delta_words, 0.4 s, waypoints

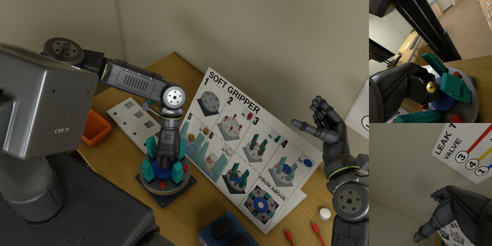R 255 555 473, -71 -17 68, 67 15 73, 81, tips 13 -10 103, 18 89 104, 3 90 105, -11 90 102, -24 88 86. L -55 881 565, 0 100 0, 12 0 99, 20, tips 13 -24 104, 20 -56 105, 5 -55 105, -8 -36 47, -18 -35 43. Base. Camera 998, 0 78 62, 100 0 0

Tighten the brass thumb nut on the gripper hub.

R left 2 tipaway 0 L left 2 cw 1 close 15t501483495i499508498m499509497r500500500l501501501 B500500500
